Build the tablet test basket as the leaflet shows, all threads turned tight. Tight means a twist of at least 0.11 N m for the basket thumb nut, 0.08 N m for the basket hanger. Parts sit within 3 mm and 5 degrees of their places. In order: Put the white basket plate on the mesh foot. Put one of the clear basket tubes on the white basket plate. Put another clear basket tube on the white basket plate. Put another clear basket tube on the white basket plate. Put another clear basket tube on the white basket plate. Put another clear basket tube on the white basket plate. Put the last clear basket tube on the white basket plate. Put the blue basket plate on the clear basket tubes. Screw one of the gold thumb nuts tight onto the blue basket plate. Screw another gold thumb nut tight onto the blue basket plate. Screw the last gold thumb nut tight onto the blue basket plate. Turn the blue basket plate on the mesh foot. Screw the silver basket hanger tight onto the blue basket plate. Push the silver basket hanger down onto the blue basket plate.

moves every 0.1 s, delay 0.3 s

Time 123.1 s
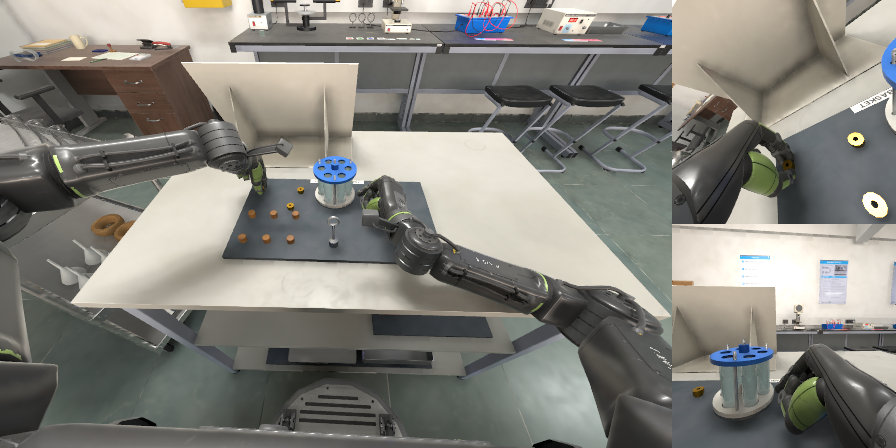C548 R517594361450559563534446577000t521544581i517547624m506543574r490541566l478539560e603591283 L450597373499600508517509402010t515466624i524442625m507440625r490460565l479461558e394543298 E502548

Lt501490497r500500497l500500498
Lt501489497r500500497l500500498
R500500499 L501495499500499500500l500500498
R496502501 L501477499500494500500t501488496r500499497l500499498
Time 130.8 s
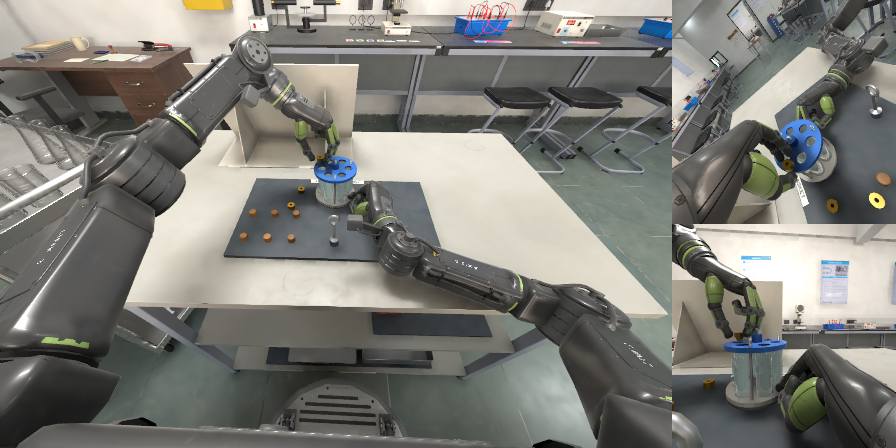C548 R511599364449558564534446577000t521544581i517549625m506543574r490541566l478539560e598595286 L490575377508600501400508499021t515471624i524435625m506435626r490459563l478460558e431550318 E502548

L502502501500457499500
L502502500500457500500
L503500500499456500500e505490501
L503500501499452500500
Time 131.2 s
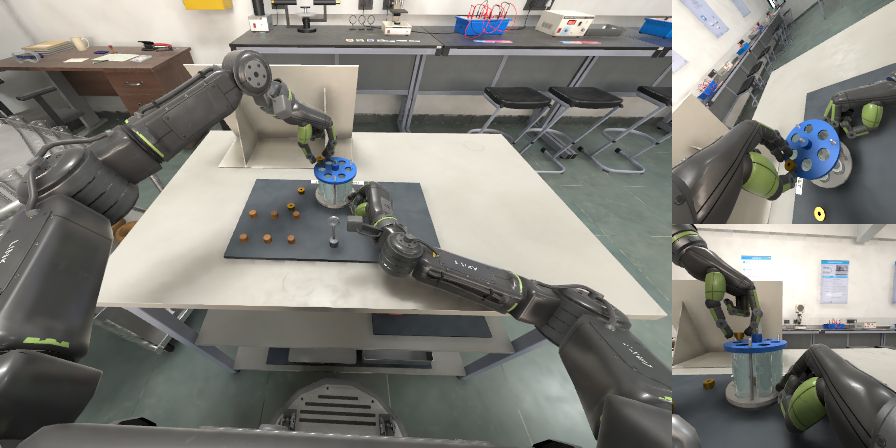C548 R511600364449558564534446577000t521544581i517550625m506543574r490541566l478539560e598595286 L490575377507600505417508444021t515471624i524435625m506435626r490460566l478461560e415550313 E502548

L503501503500448500500
L505500504500446500500
L503501504499444501500e552487512
L503501504499443501500e558490509
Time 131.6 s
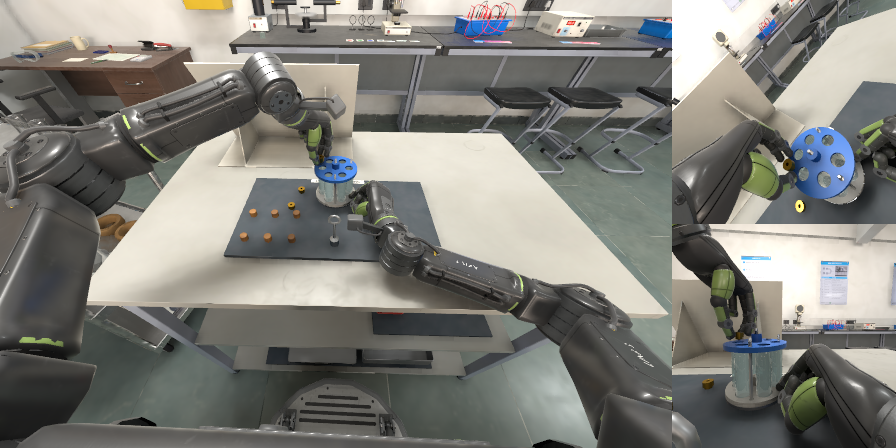C548 R512599364450558564534445576000t521544581i517551625m506543574r490541566l478539560e598595286 L491575377503600508470508405021t515471624i524435625m506435626r490460566l478461560e417544314 E502548

L503502503499443501500t500497500i499504500m500504500e563488504
L502502502499449501500t500500501i499505500m500505500e562484499
L502500502499457502500t500501500i500505500m500505500
Ri499503500 L502500503500463501500t500501500i500506500m500506500
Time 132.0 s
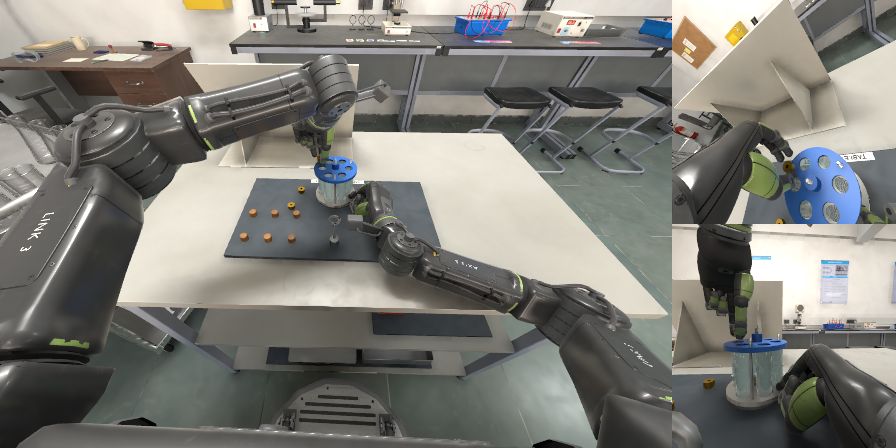C548 R511599364449558564534446577000t521544581i517551626m506543574r490541566l478539560e598595286 L491575377497600508548509413021t515471624i524435625m506435626r490460566l478461560e437540318 E502548

Ri499503500 L502503502500474501500i500505500m500506500
Ri499503500 L502502502i500506500m500506500
Ri499503500 L502502503499498500500t500497499i500502499m500502499
Ri499503500 Lt501490498i499504498m500504497r500500499l501499498
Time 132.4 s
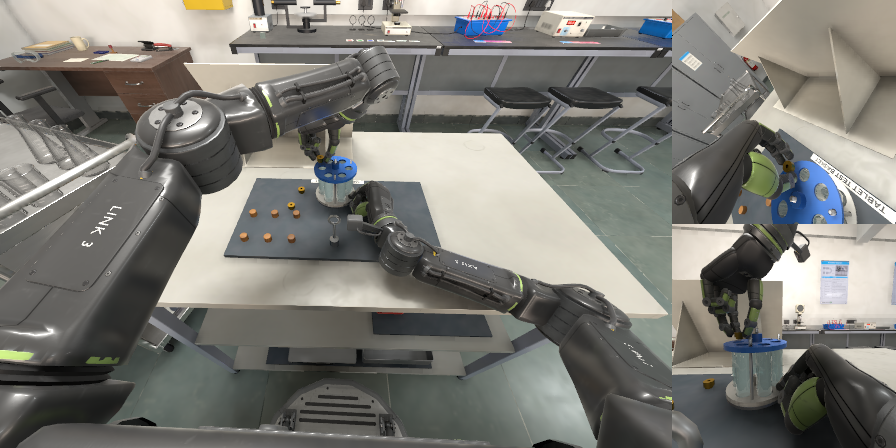C548 R511599364450558564534446577000t521544581i517551625m506543574r490541566l478539560e598595286 L491575377492600504592509461015t515471625i524441626m506441626r490460566l478461560e461537317 E502548

Lt501484496i498506497m500506496r500500497
Lt502483495i498508497m500508496l501499497
Ri499502500 Li498509497m500509496r500500497
L502501503500505500500t501489497i498507498m500507497r500500497l500500498e491493501
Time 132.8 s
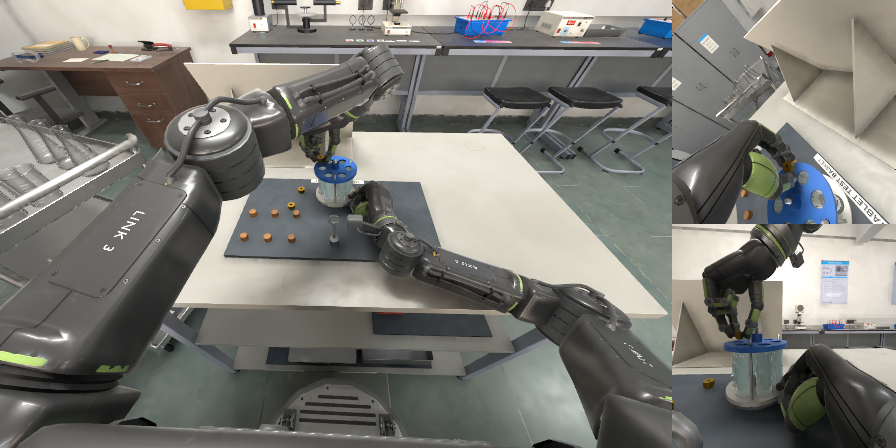C548 R511599364450558564534446577000t521544581i517551625m506543574r490541566l478539560e598595286 L491575377492600503595509471011t515470624i524444626m506443626r490460566l478461559e466538316 E502548

R501505503i499502500 L502500503500518500500l500500498e471491504
Ri499502500 L502501502500529500500r500500497l500500498
R501506503i499502500 L501501502499537500500i499508497l500499498
Ri499502500 L502500502499544500500t499489497r500499497l500499498
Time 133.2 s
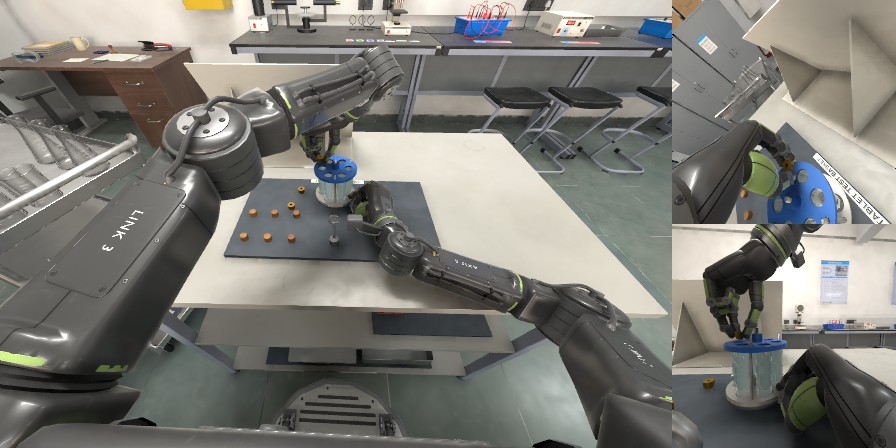C548 R511599364450558564534446577000t521544581i517551625m506543574r490541566l478539560e598595286 L491575377492600503594509468009t515468624i524444626m507443625r490459562l479460556e465537316 E502548

L502500502500549500500e441495496
L502501502500551499500m499505498r500499498l500499498
L501501501499551500500t499487496m499506497l500499498
L501501502499551500500t499485496i498508497m499507497r500499498e452510489
